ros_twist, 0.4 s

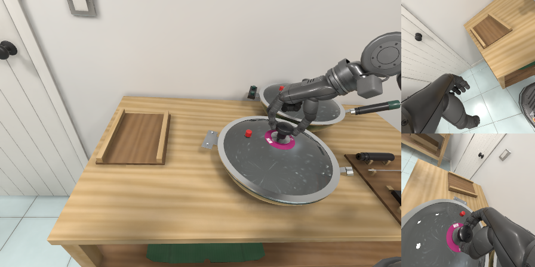R 357 -435 176, 0 0 -100, 87 49 0, 34, tips 16 22 124, 24 71 125, 7 70 125, -10 42 56, -22 42 51. L 422 238 202, -25 9 -96, -91 33 26, 67, tips 15 -6 124, 21 -88 126, 4 -87 125, -12 -88 122, -27 -87 110. Base. Head -30 33. Camera 136 -46 460, 65 -42 -64, -50 -87 6

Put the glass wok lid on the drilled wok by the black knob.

right_twist: {linear: {x: -0.001, y: -0.001, z: -0.016}, angular: {x: 0.00, y: 0.00, z: 0.00}}
right_gripper: {position: 0.019}
right_thumb: {thumb_x: 0.000, thumb_y: 0.000, thumb_z: 0.000}
right_index: {index_x: 0.000, index_y: 0.000, index_z: 0.000}
right_middle: {middle_x: 0.000, middle_y: 0.000, middle_z: 0.000}
right_ring: {ring_x: 0.000, ring_y: 0.000, ring_z: 0.000}
right_little: {little_x: 0.000, little_y: 0.000, little_z: 0.000}
left_twist: {linear: {x: 0.000, y: 0.000, z: 0.000}, angular: {x: 0.00, y: 0.00, z: 0.00}}
left_gripper: {position: 0.067}
left_thumb: {thumb_x: 0.000, thumb_y: 0.000, thumb_z: 0.000}
left_index: {index_x: 0.000, index_y: 0.000, index_z: 0.000}
left_middle: {middle_x: 0.000, middle_y: 0.000, middle_z: 0.000}
left_ring: {ring_x: 0.000, ring_y: 0.000, ring_z: 0.000}
left_little: {little_x: 0.000, little_y: 0.000, little_z: 0.000}
cmd_vel: {linear: {x: 0.000, y: 0.000}, angular: {z: 0.000}}
head: {pan: 0.00, tilt: 0.00}
